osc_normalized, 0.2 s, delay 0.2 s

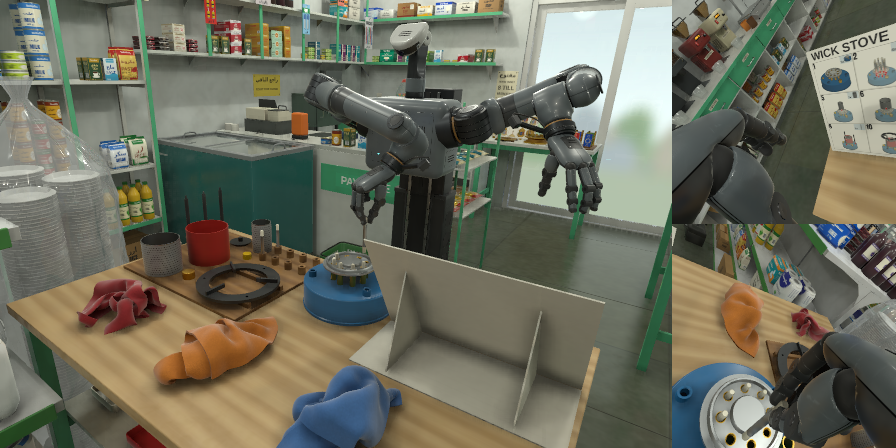R 525 117 235, 4 -4 -100, 79 -62 5, 0, tips 16 39 123, 24 57 125, 6 47 123, -13 42 57. L 399 524 332, 0 0 -100, -70 -71 0, 96, tips 17 13 122, 29 -106 123, 6 -107 125, -18 -107 121. Camera 1417 636 579, -78 -53 -33, -57 82 2

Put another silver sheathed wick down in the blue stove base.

[0.000, 0.000, 0.000, 0.000, 0.000, 0.000, 1.00, 0.000, -0.013, 0.000, 0.000, 0.012, 0.000, 0.000, 0.006, -0.006, 0.000, 0.000, 0.000, 0.000, 0.000, 0.000, 0.000, 0.000, 0.000, -1.00, 0.000, 0.000, 0.000, 0.000, 0.000, 0.000, 0.000, 0.000, 0.000, 0.000, 0.000, 0.000]
